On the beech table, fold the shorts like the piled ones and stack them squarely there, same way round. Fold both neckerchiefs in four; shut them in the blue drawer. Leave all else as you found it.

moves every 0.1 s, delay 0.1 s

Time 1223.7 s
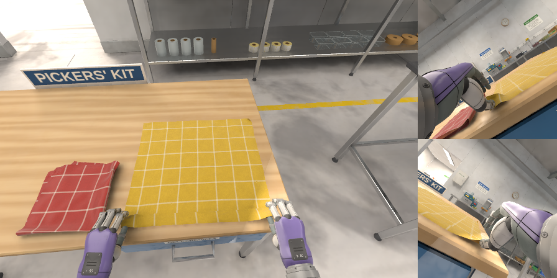C553 R544635290494567574495426567028t515525624i521569625m504569625r487568622e601581205 L445636284500566575499575434028t515475624i521431625m504431625r487431622e403578190 E495552

R507495488 L492493490
R505495490 L493494492
R503497494 L496497495
L499499498
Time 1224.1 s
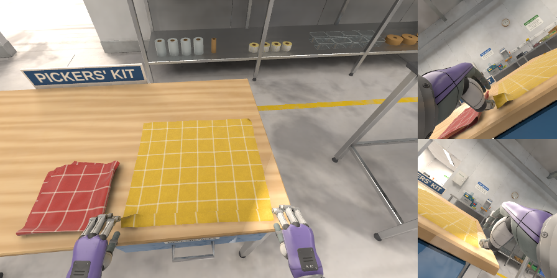C553 R546633286494567574495426567028t515525624i521569625m504569625r487568622e604577203 L442633281501566575499575434028t515475624i521431625m504431625r487431622e399573189 E495552

hold
R500500500
R500499501t500496500i500503500m500504500r500504500 L500500501499500500500t500504500i500497500m500496500r500496499
R500494505497500500500t500491500i500509500m500509500r500510500 L500495505497500500500t500510500i500491500m500491500r500491499
R500488512494500499500t500489500i500511500m500511500r500511500 L500488511494499500500t500511500i500489500m500489500r500489500
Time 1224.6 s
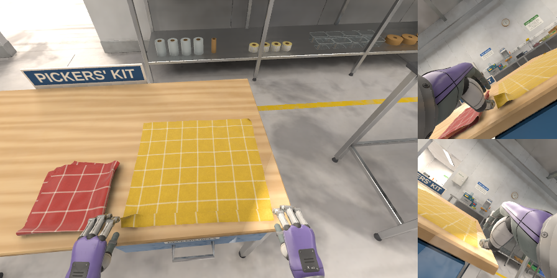C553 R547633286494567574495426567030t515525624i521569625m504569625r487569622e605577203 L442633280500567574499574433030t515475624i521431625m504431625r487430622e399572188 E495552

R499481520490500499500r500508500 L501481519491499500500t500508500e492493505
R499477526487500499500 L501479525488499500500e490495510
R497480531485500499500 L502482531485499500500e490500518
R496488535484500499500e506507531 L503488534483499499500i500500501e490506530
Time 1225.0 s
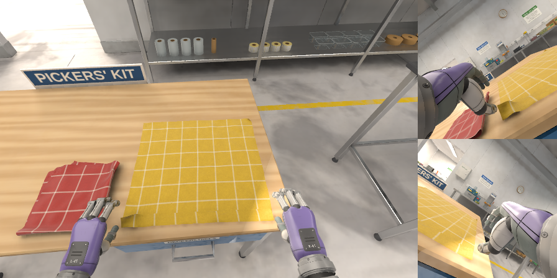C552 R547626293495576564494436576051t515514624i521580625m504580625r487580622e608574206 L442626287499576566500566424051t515486624i521420625m504420625r487420622e396570191 E495552

R495494539483501499500e504512542 L504493538483499499500e490510542
R495499539483501499500e501513549 L504499539482498500500e492513549
R494500540483500499500 L504500540482498500500
R493502540482500499500 L504501540482499499500
